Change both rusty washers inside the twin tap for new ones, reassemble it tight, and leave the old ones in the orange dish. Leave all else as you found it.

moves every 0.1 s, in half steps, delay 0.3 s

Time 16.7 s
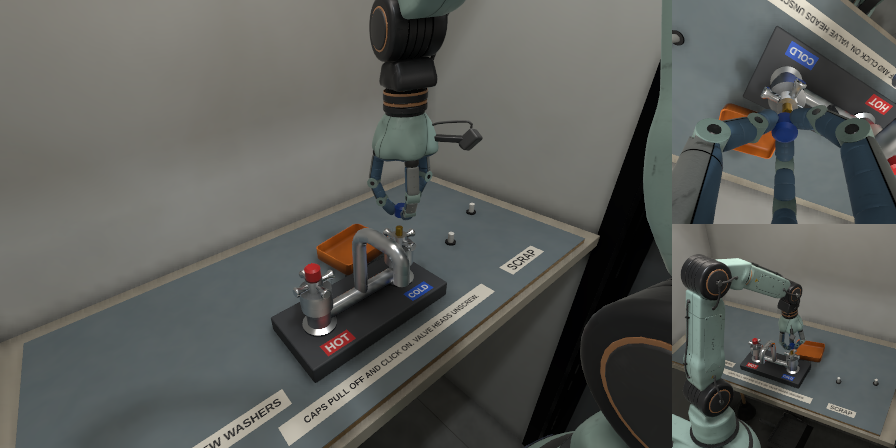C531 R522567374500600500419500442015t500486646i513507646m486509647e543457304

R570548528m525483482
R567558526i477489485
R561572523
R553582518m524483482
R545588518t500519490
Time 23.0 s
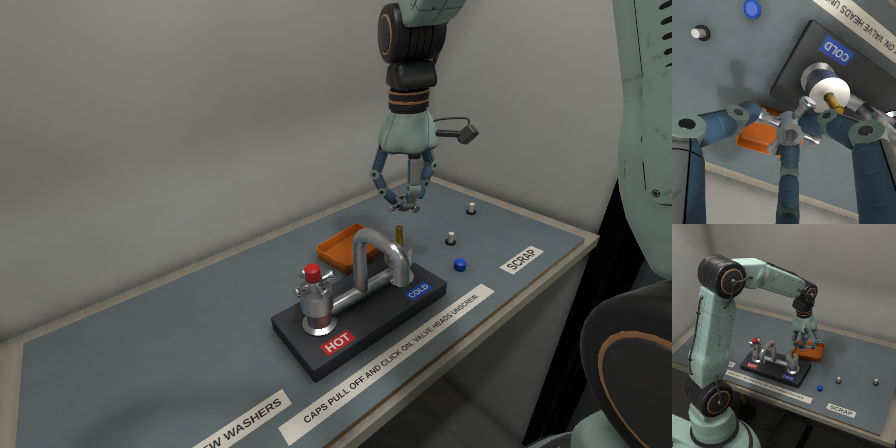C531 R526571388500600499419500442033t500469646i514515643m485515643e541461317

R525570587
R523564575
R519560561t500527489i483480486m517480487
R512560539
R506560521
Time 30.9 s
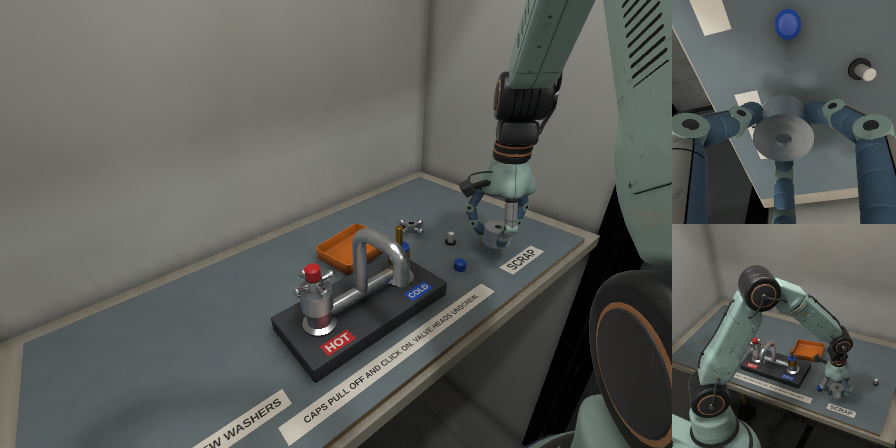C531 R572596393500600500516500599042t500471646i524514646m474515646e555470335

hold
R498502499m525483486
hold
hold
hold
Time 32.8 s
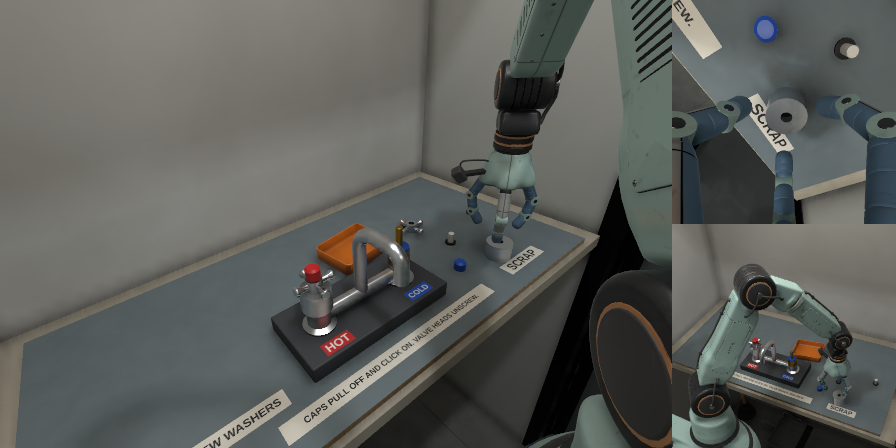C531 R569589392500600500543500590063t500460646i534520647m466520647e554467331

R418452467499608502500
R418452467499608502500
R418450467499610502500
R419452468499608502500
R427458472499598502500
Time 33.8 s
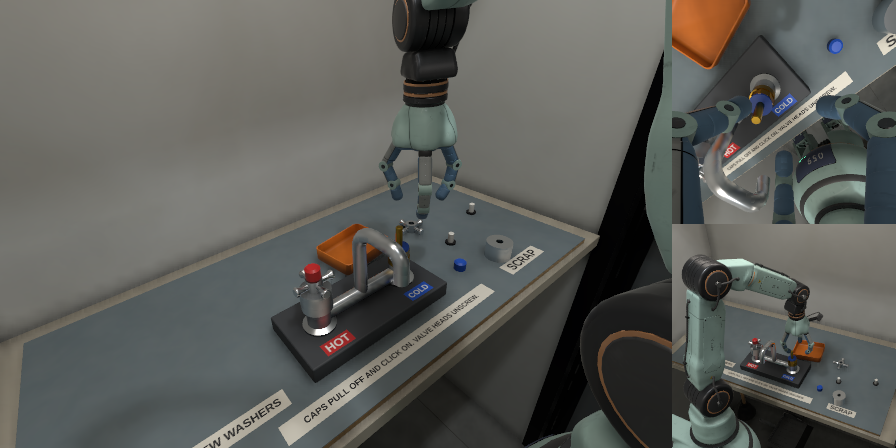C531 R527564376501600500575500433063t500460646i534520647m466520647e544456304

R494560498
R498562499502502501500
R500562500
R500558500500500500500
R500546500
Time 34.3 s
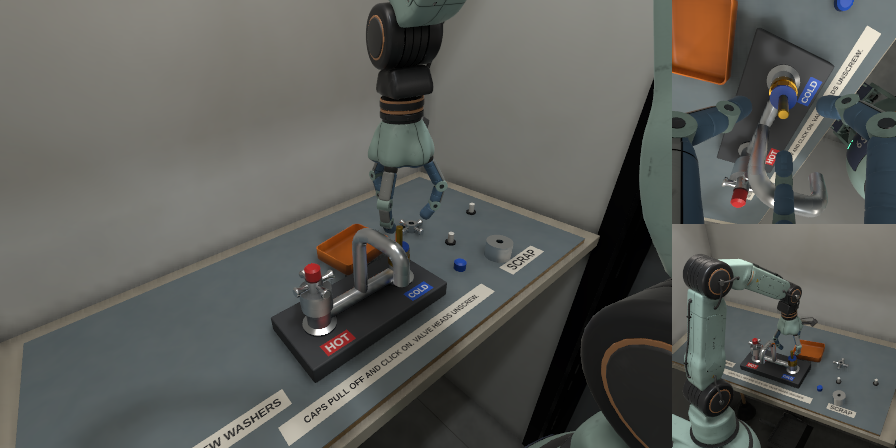C531 R520571373500600500550500413063t500460646i534520647m466520647e542457307

R500528500
R501512498
R501504498
hold
hold
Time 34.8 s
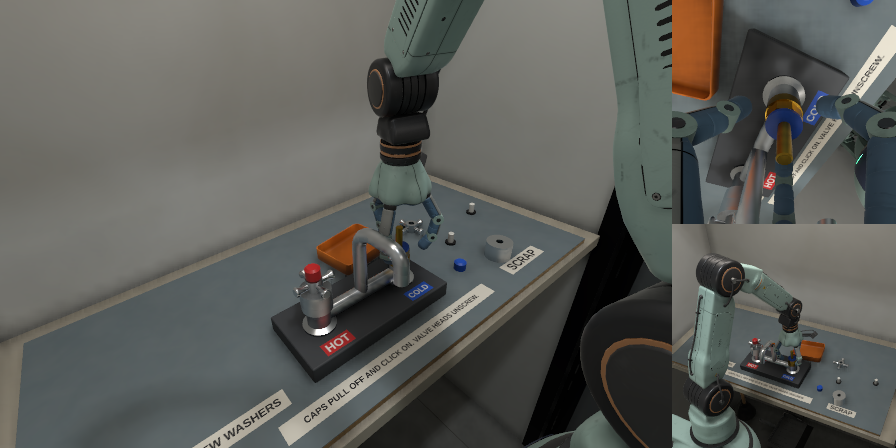C531 R520584373500600500549500413063t500460646i534520647m466520647e539460315

hold
R500502500t500511500i490494500m510494500
hold
R500502500t500512500i490494500m511494500
Rt500512500i489494500m511494500
Rt500512500i489494500m511494500
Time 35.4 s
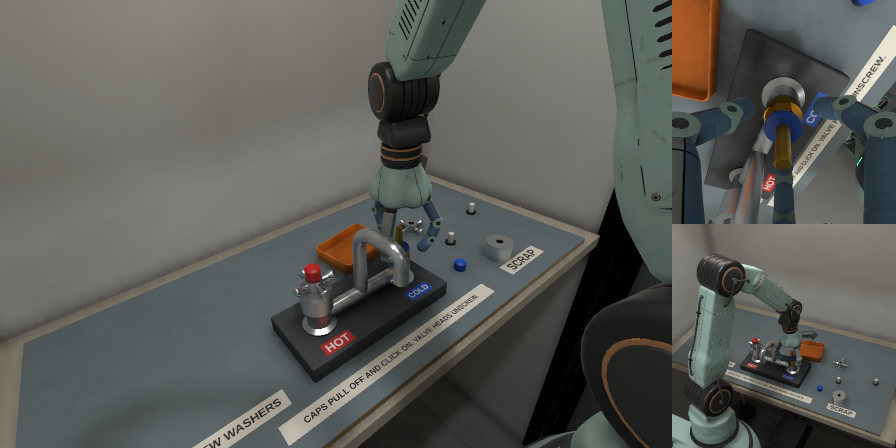C531 R521585373500600500549500413052t500466647i530517647m470517647e539461315

Rt500502499i496498498m504498498
Rt500512493i485491491m516490490
R500502500t500524486i471483479m530482478
Rt500531481i464480471m536479470
R500498500500498500500i465481473
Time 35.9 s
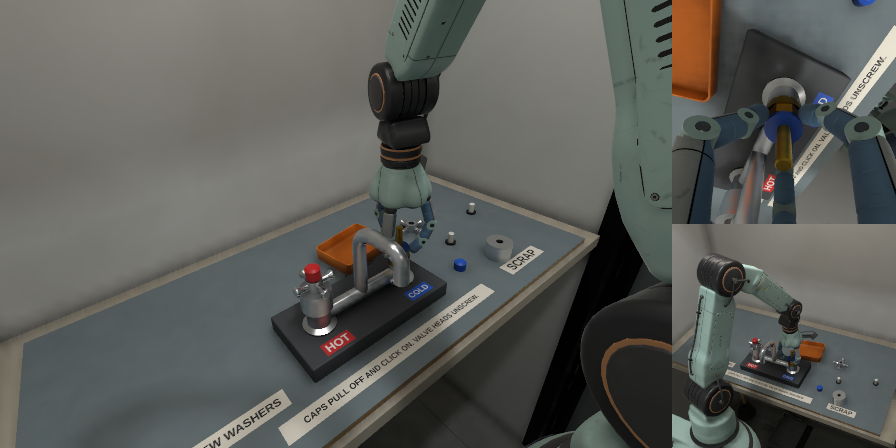C531 R521585373500600500549500413031t500476647i520511647m480512647e539461315

R498498499500490500500i466481473
R498496499500480500500
R498496499500468500500
R498496499500456500500
R500496497500438500500i469479474m538481471
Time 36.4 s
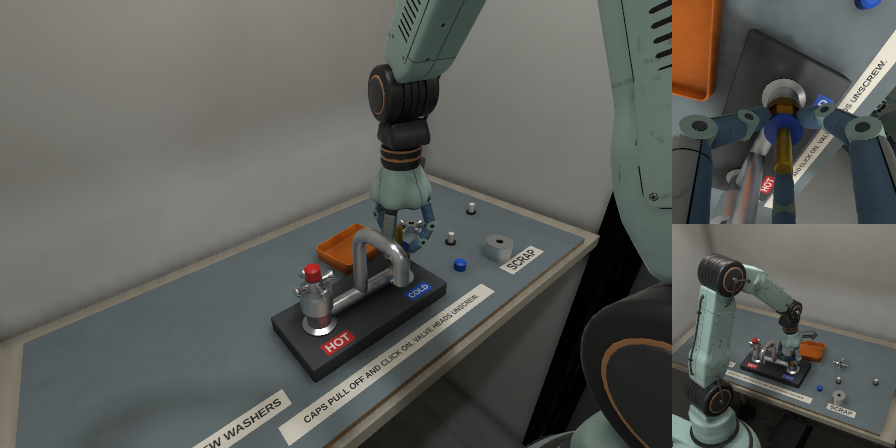C531 R521586374500600500554500416027t500478645i518511645m480511646e539461316

R498496496500424500500
R498496496500410500500i471478475m539482471
R500496497500394500500
R500496497500390500500
R500496497500390500500i467481474
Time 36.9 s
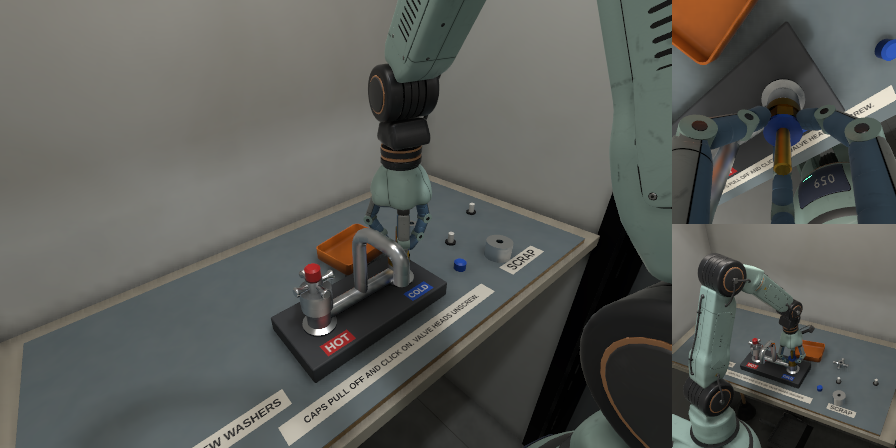C531 R521586374500600500589500454027t500478645i517511645m480510646e539461316

R501496498500392500500
R501496498500390500500m535478471
R501496498500392500500
R501496498500390500500
R501496498500390500500i465483474
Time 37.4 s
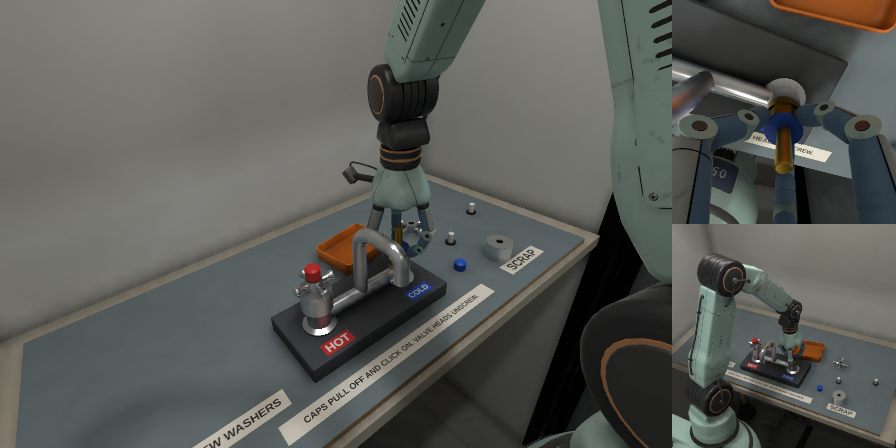C531 R520586373500600500586500552027t500478645i519509645m482512646e539461315

R501496498500392500500
R503496500500390500500
R503496500500392500500
R502496501500392500500
R502496501500392500500m535477471
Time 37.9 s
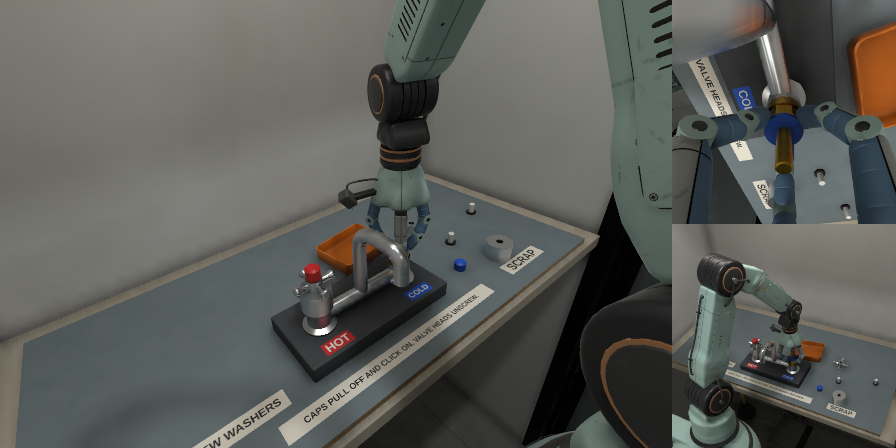C531 R520586373500600500501500600027t500479645i519510645m482512646e539461315

R502496501500390500500
R502496501501392498500
R502496501501394498500
R502496501500392500500
R502496501500392500500
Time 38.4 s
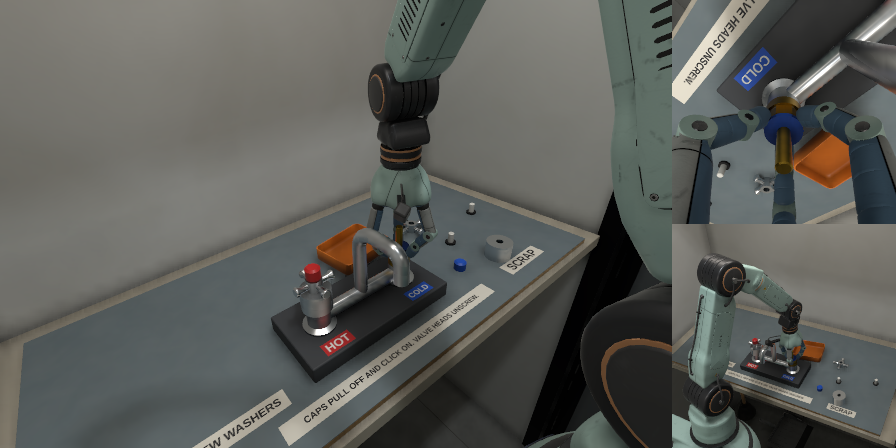C531 R520586373500600500415500553027t500479645i518510645m481511646e539461315

R500496503500392500500
R499496502500390500500
R499496502502392501500
R499496502502392501500
R499496502500392500500
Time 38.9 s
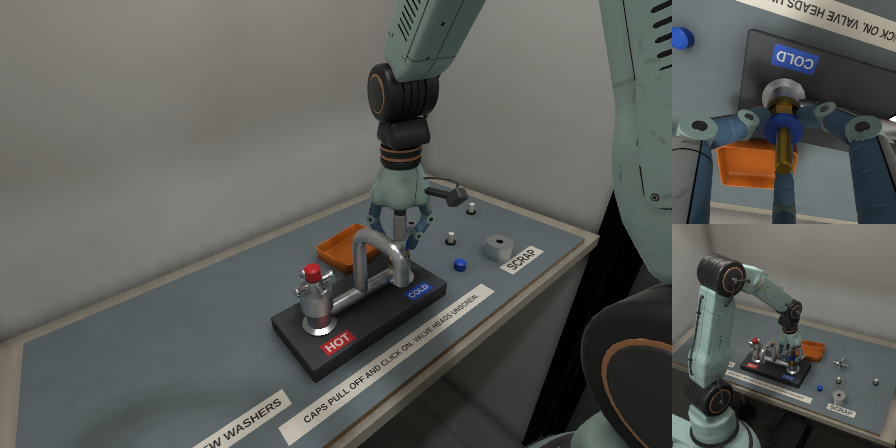C531 R521586373500600500410500456027t500479645i518510645m481511646e539461315

R499496502500390500500
R500496500500400500500
R500496500500438500500
R498496499500478500500
hold
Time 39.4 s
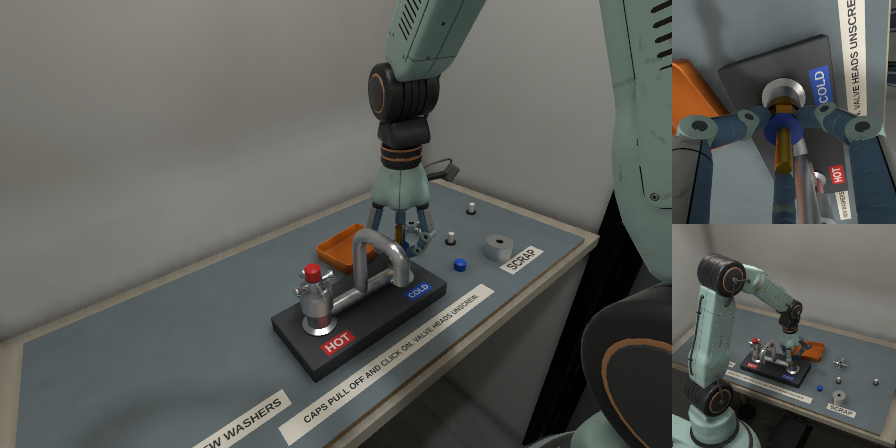C531 R521585373500600500491500400027t500479645i518510645m481511646e539461315

hold
R498498499502504501500t500522488i473486482m528481479
R500498500500506500500t500508497i490495496m511493495
R500496500500508500500t500499500i500501500m499500500
R500498500500516500500t500497500i502502500m498501500
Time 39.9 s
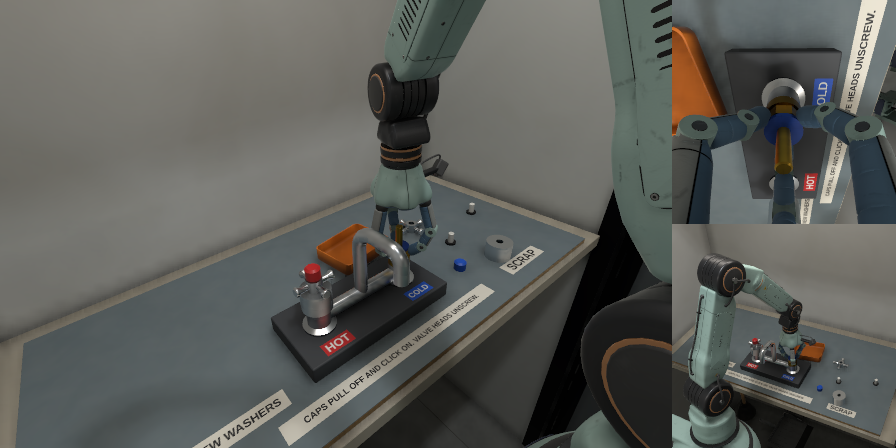C531 R521585373500600500509500400027t500478645i518510645m481511646e539461315

R500500500500548500500t500496500i503502500m496502500
R500500500500584500500t500493500i505504500m494503500
R498500499500602500500t500495501i506505501m494503500
R498500499500604500500i504503501m496502500
R500500500500604500500t500499501
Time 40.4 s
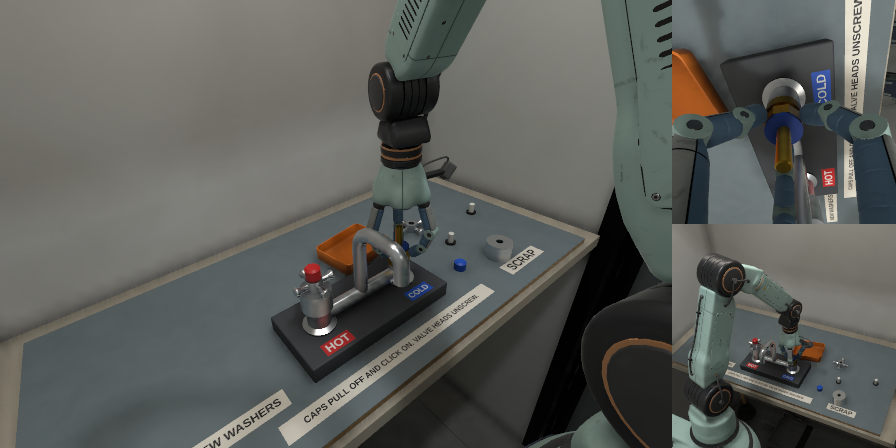C531 R521585373500600500481500402035t500474645i522512646m478513646e539461315

R500500500500604500500
R500502500500604500500
R500502500500604500500
R500500500500602500500
R500500500500606500500
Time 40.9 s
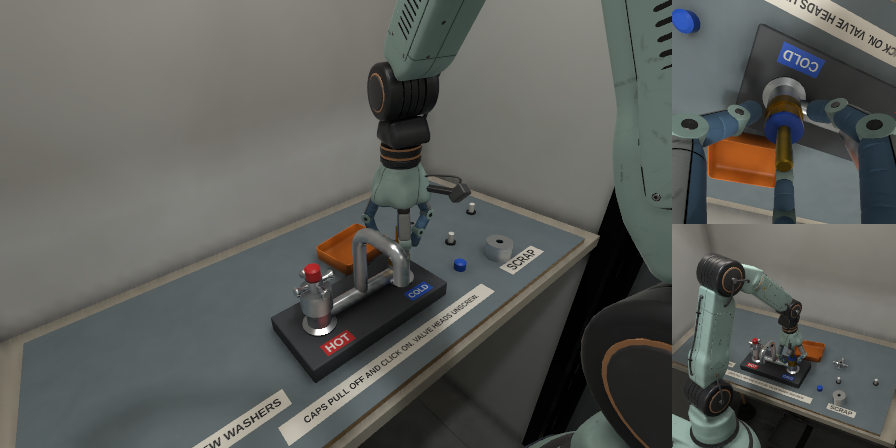C531 R520585373500600500408500461046t500469647i527515647m473516646e539461315

R500500500500606500500
R500500500499604502500
R500500500499604502500
R500502500500604500500
R500500500500604500500
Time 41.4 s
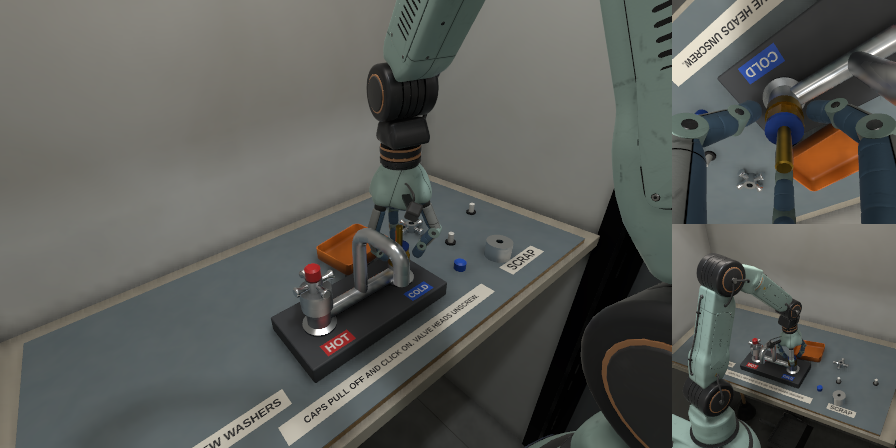C531 R520585373500600500417500555046t500469647i527515647m473516646e539461315

R500500500500606500500
R500500500500602500500
R500500500500602500500
R500500500500606500500
R500500500500606500500
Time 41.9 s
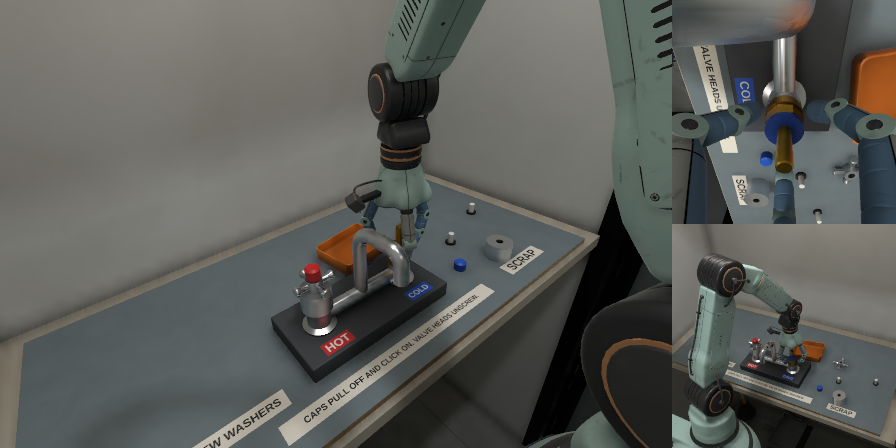C531 R520585373500600500500500600046t500469647i527515647m473516646e539461315

R500500500500604500500
R500500500500600500500
R500500500500580500500
R500500500500556500500
R500500500500528500500
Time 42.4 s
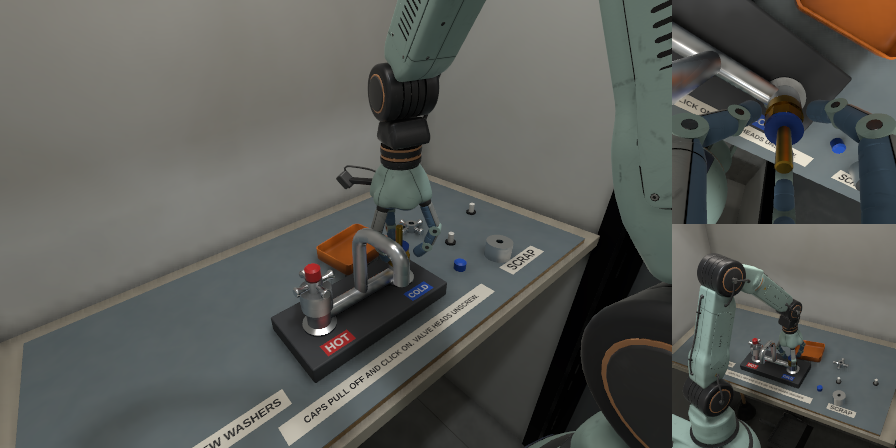C531 R520586373500600500583500556046t500469647i527515647m473516646e539461315

hold
hold
R500500500500498500500t500506500i495497500m504497500
R500500500500496500500t500512500i490494500m510494500
Rt500512500i489494500
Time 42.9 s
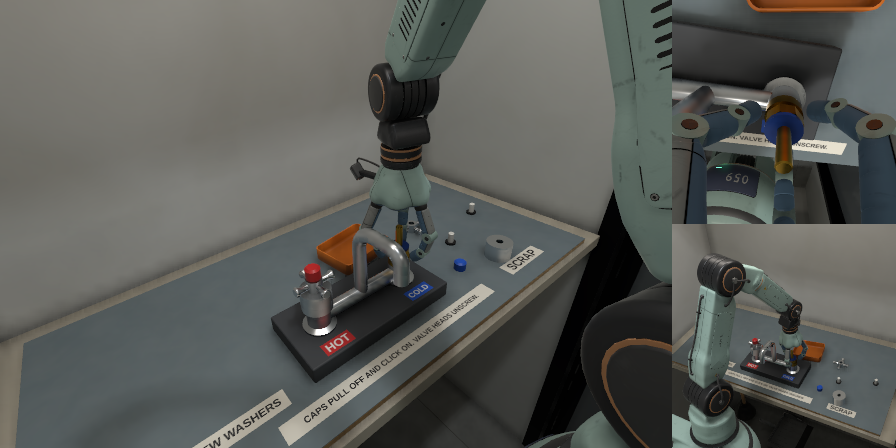C531 R520586373500600500597500524046t500469647i527515647m473516646e539461315

R500500500500494500500t500501500i494496500m510494500
R502500501500472500500t500509495i490494494m509495495
R502500501500446500500t500522488i475485482m524487484
R500500500500420500500t500529483i467480474m532484476
R500498500500404500500t500525486i472483480m528487481
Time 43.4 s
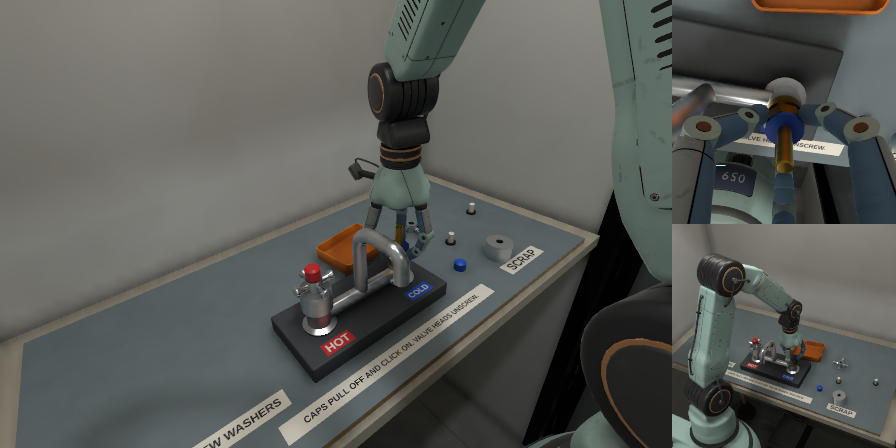C531 R520585373500600500595500530031t500476648i520512648m480511648e539461315

R500498500500398500500t500524487i473482480
R500498500502398501500t500526485i470480476m531486478
R500498500502398501500t500529483i467478473m534484475
R500496500500396500500t500530482i466477471m536483473
R500496500501396498500
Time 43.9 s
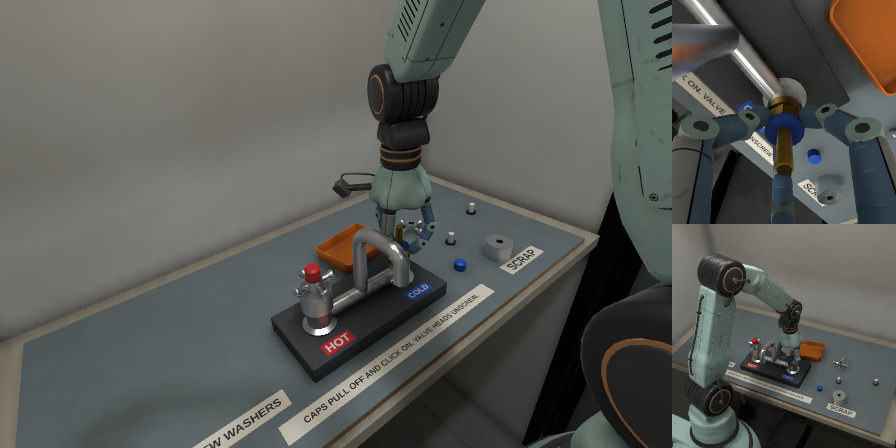C531 R520586373500600500544500590027t500479646i518512646m480509645e539461316

R500498500500398500500m536484473
R500496500500398500500
R500496500500396500500i466476471
R500498500500396500500
R500496500500398500500
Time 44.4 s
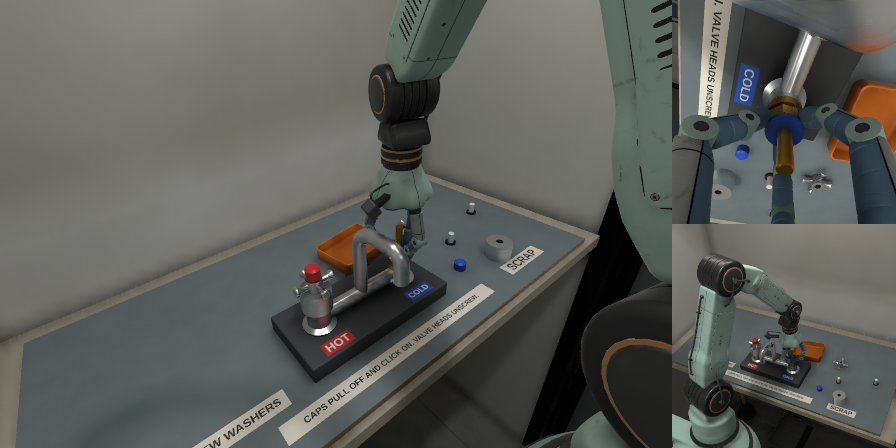C531 R521586373500600500450500587027t500479645i518512646m481509645e539461315

R500496500501396498500
R500496500501396498500
R498496499500396500500
R500498500500396500500i466475470m536485473
R501496498500396500500
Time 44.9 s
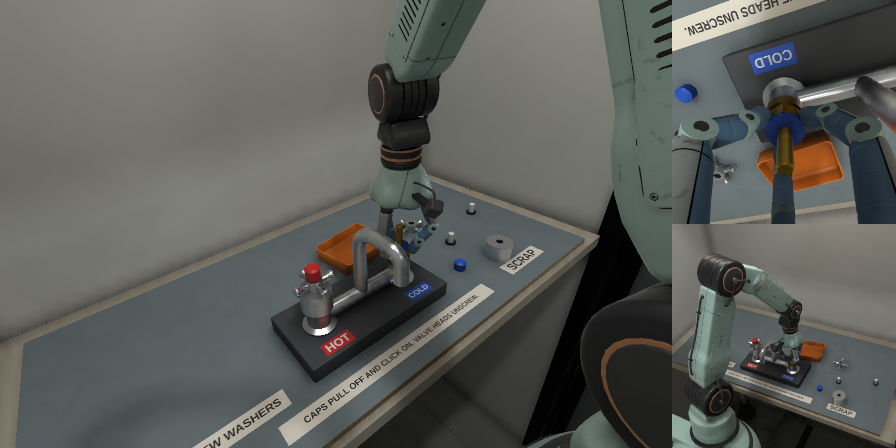C531 R521586373500600500400500508027t500479645i518512646m481510645e539461315

R500496497500398500500
R501498498500396500500
R501496498500396500500
R501496498500396500500
R501498498500404500500
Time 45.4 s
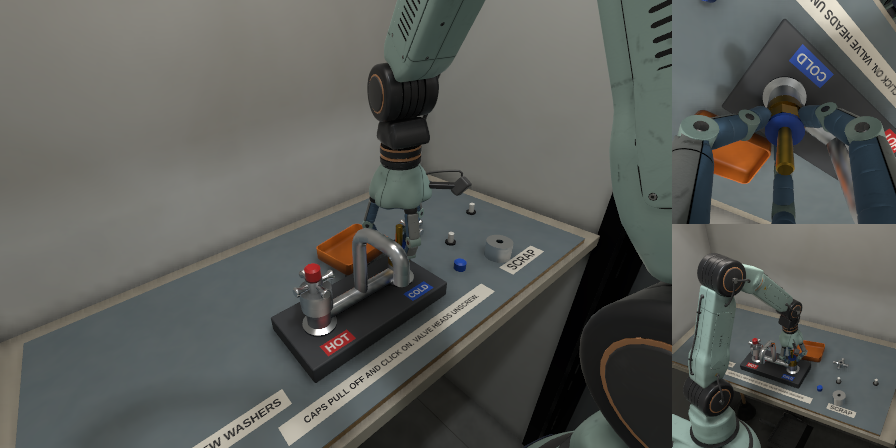C531 R520586374500600500438500422027t500479645i519511646m481510645e539461315

R501496498500440500500
R501496498500478500500
hold
hold
R503498500500502500500t500516493i481485488m521492489
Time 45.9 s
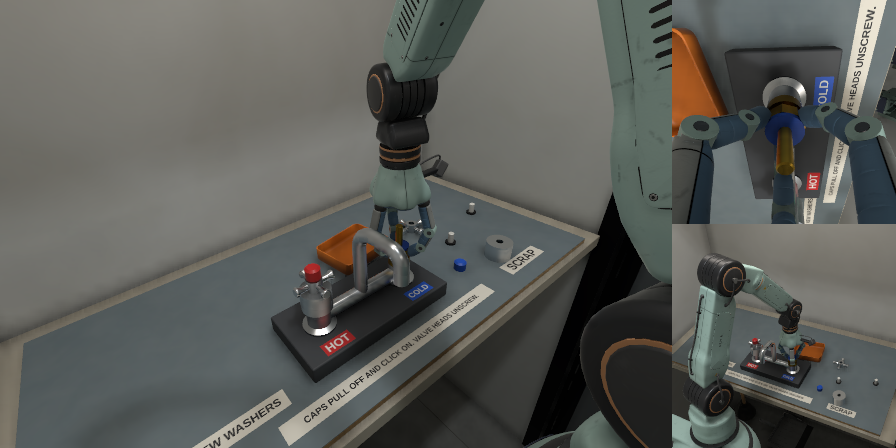C531 R520585373500600500508500400027t500479645i519511646m481510645e539461315

R503498500500506500500t500501500i499500500m501500500
R501498498500508500500t500498500i502501500m498501500
R501498498500516500500t500496500i503502500m497502500
R503500500500550500500t500494500i506503500m495503500
R501500498500584500500t500493500i506503500m494504500
R500500500500600500500t500495500i504502500
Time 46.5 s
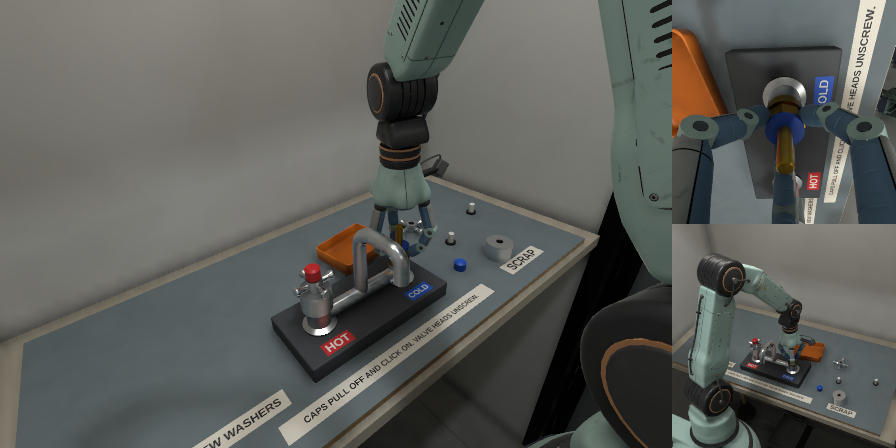C531 R520585373500600500506500400031t500477646i521512647m479511646e539461315

R500500500500604500500t500498500
R500500500500604500500
R500500500500606500500m500500501
R500500500500606500500
R500500500500604500500
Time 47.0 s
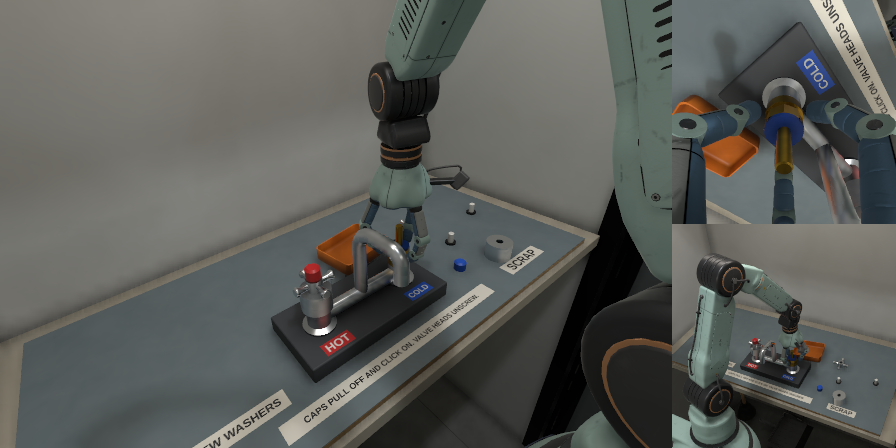C531 R521585373500600500438500422046t500469646i527515646m473515646e539461315

R500500500500604500500
R500500500500604500500
R500502500500604500500
R500502500500604500500
R500500500500604500500
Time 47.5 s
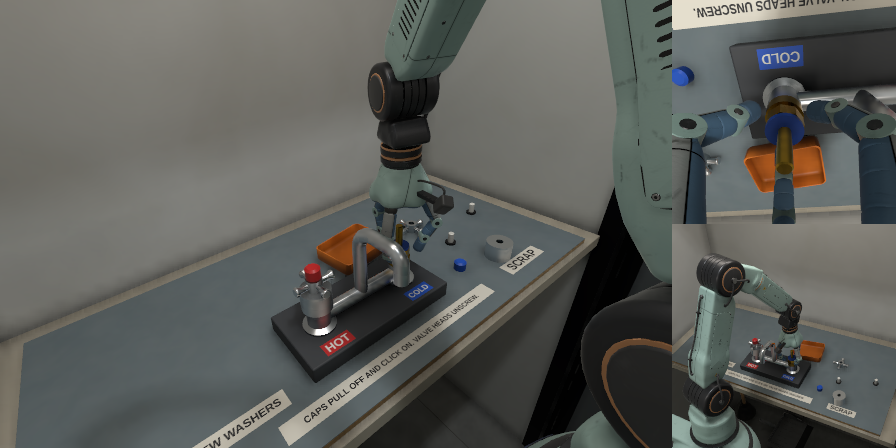C531 R521585373500600500400500510046t500469646i527515646m473515647e539461315

R500500500500604500500
R500500500500604500500
R500500500500604500500
R500500500502606501500
R500500500502606501500
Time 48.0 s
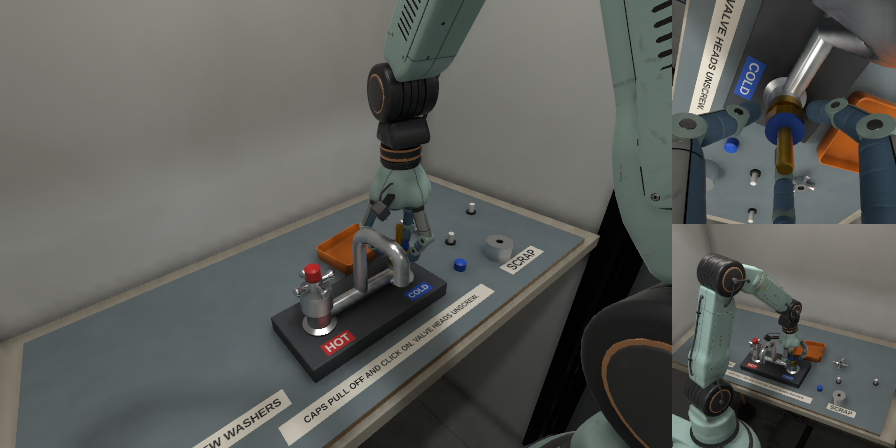C531 R521585373501600500453500588046t500469646i527515646m473515647e539461315

R500500500500602500500
R500500500499604502500
R500500500500606500500
R500498500500600500500
R500500500500580500500
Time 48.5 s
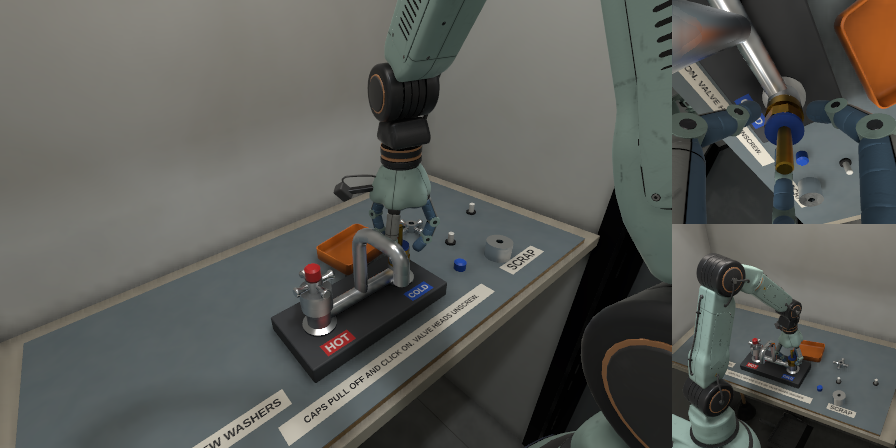C531 R521585373500600500547500589046t500469646i527515646m473515647e539461315

R500500500500554500500
R500500500500528500500
R500500500500510500500
R500500500
hold
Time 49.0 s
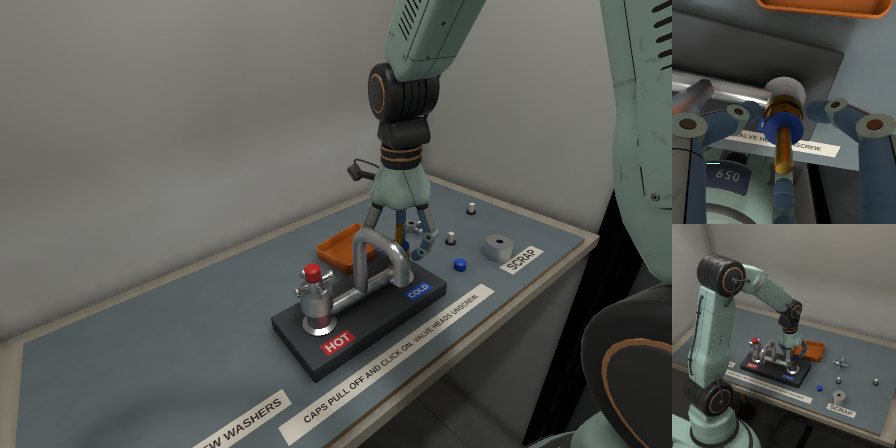C531 R521585373500600500596500528046t500469646i527515646m473515647e539461315

Rt500505500i495497500m506497500
R500500500500496500500t500511500i490494500m511494500
R500500500500494500500t500511500i490494500m511494499
Rt500506500i496498500m502499499
R500500500500494500500t500509495i488493493m514492492
R500502500500472500500t500519489i475485483m527485482
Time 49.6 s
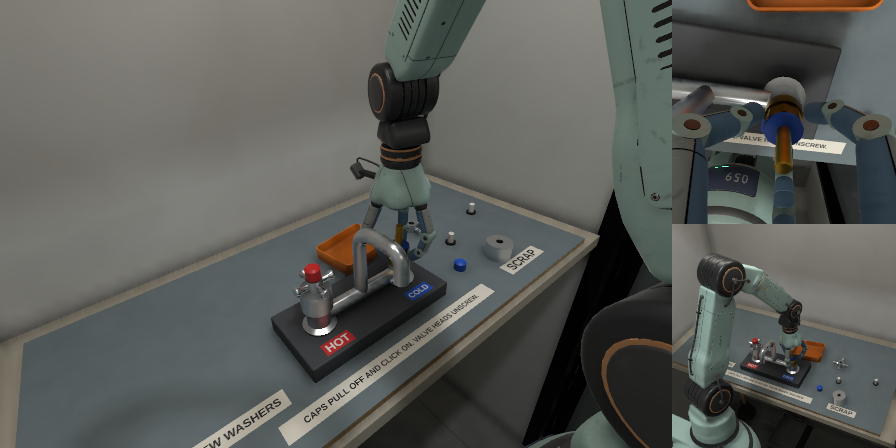C531 R521585373500600500597500525036t500474646i523513647m478513647e539461315

R500500500500446500500t500522488i472483481m530483480
R500498500500422500500t500521489i475484483m528484482
R500498500500406500500
R500498500500398500500t500522488i474483481m529483481
R500498500500396500500t500525486i470481478m532481477
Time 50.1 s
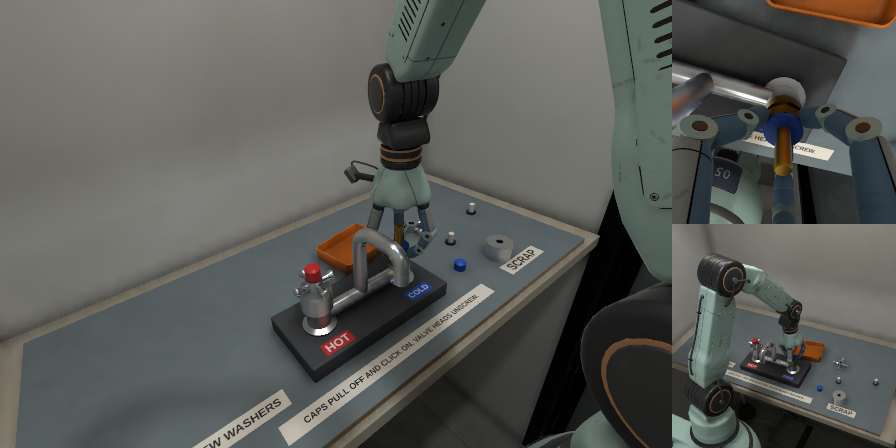C531 R521586373500600500589500546028t500478646i518512646m481511646e539461315

R500498500500396500500t500528484i467479474m535480473
R500498500500396500500t500529482i466478472m536479471
R500498500500398500500
R501498498500396500500
R501496498500396500500
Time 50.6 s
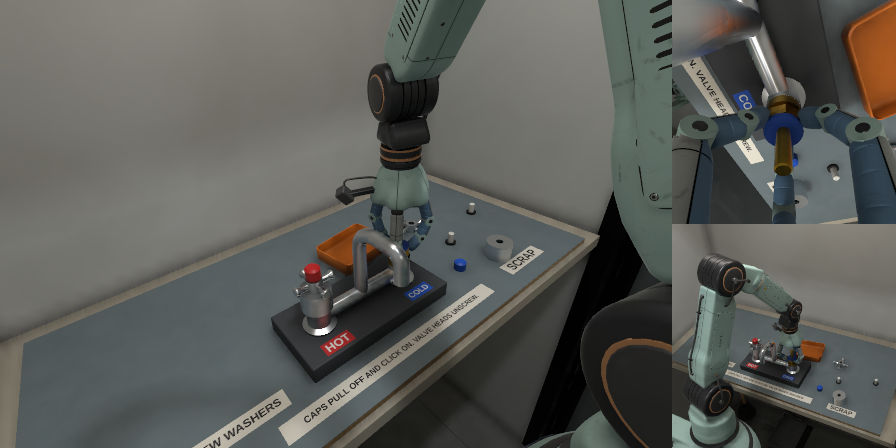C531 R520586373500600500515500599027t500478645i518512645m481511646e539461315

R500496500500396500500
R500496500500396500500
R501496498500396500500
R501496498500396500500i467477472
R500496500500396500500
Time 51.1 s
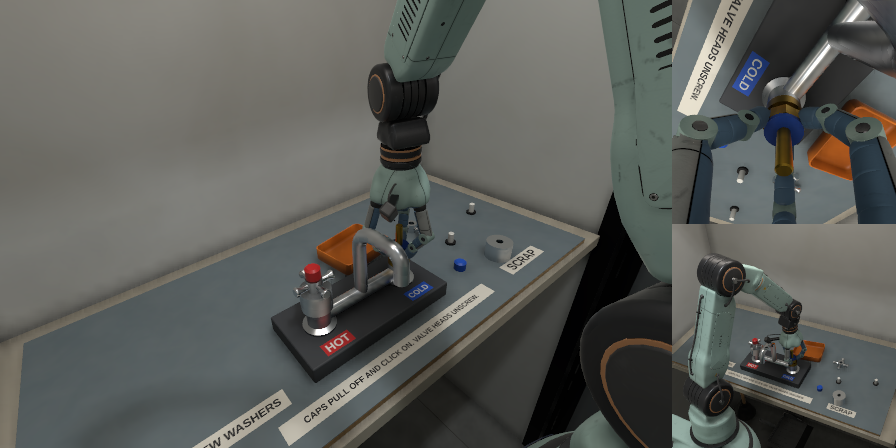C531 R520586373500600500427500569027t500479645i518512645m482511645e539461315

R500496500500396500500
R501496498500398500500
R501496498501398498500
R500496500501398498500
R502496501500396500500
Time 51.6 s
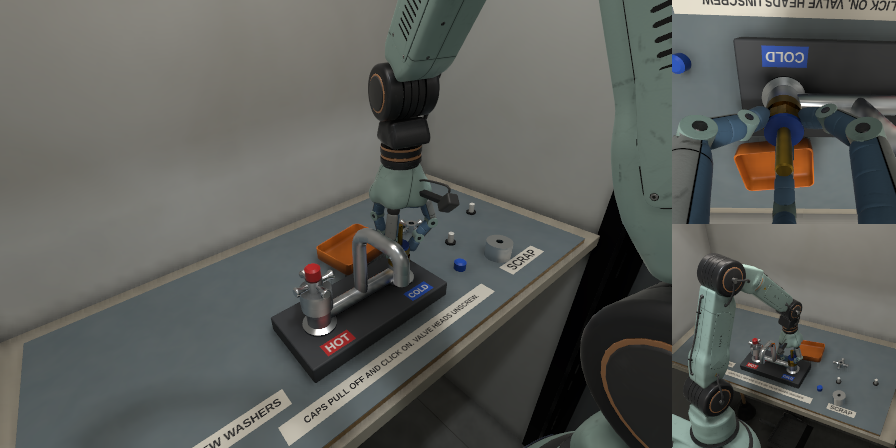C531 R520585373500600500403500478027t500479645i518512645m482511645e539461315

R502494501500396500500
R500494500500396500500t500528483i467476472
R500494500500404500500
R502494501500440500500
hold
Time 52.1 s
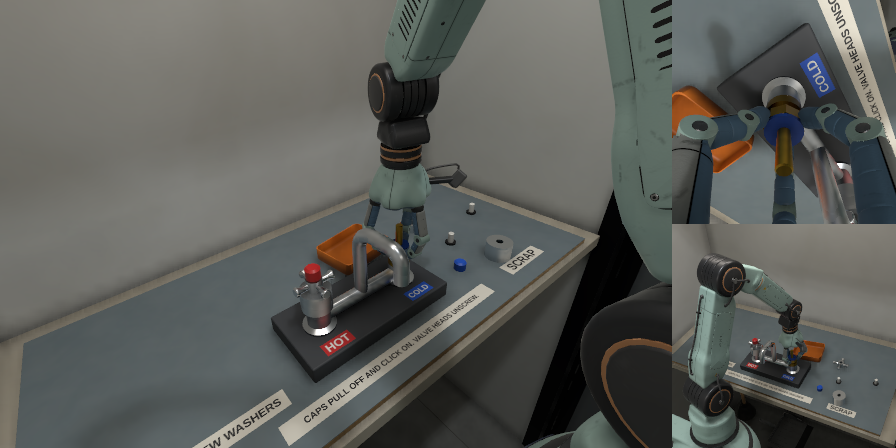C531 R520585373500600500463500407027t500479645i518512645m482511645e539461315

hold
hold
R500500500500500500500
hold
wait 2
R502498501500504500500t500518491i478484486m523485486
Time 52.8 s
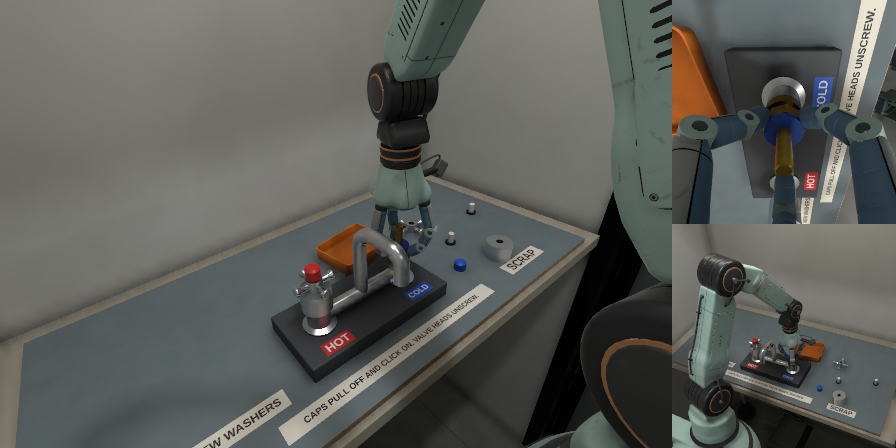C531 R520585373500600499509499400027t500479645i518512645m482511645e539461315

R502496501502506501500t500503499i496497499m504497499
R502496501502506501500t500498500i501501500m499501500
R502496501501514498500t500497500i503502500m497502500
R500498500501548498500t500495500i505503500m495503500
R500500500500584500500t500493501i507503500m494502500
R501500498499602502500t500495501i505502500
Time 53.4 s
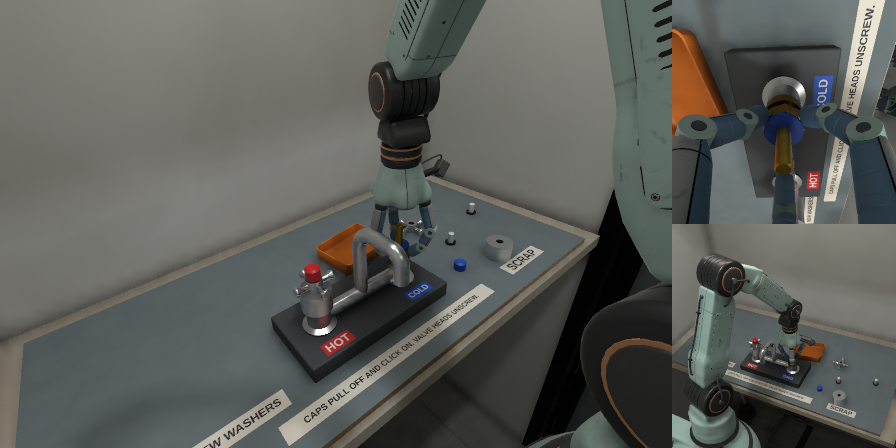C531 R520585373499600500506500400030t500477646i519512646m480513647e539461315

R500500500500604500500
R500500500500604500500m499500500
R500500500500604500500
R500500500500606500500
R500502500500604500500
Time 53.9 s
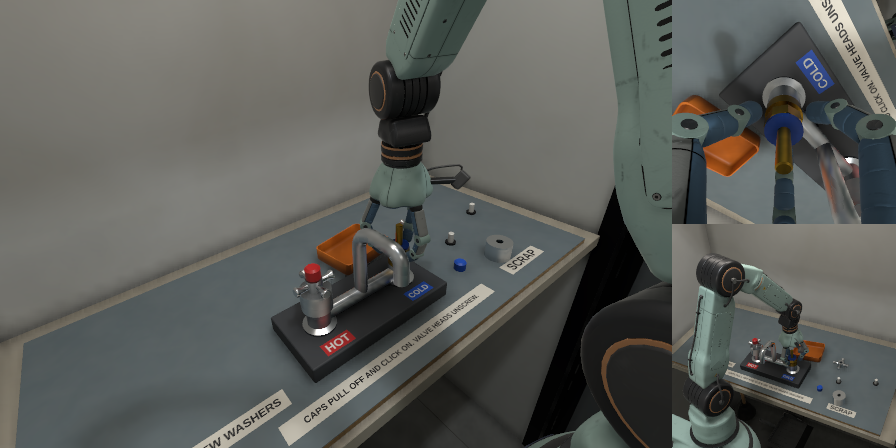C531 R521585373500600500437500422045t500470646i526516646m473516647e539460315

R500502500500604500500
R500500500499604502500
R500500500499604502500
R500500500500604500500
R500500500500604500500
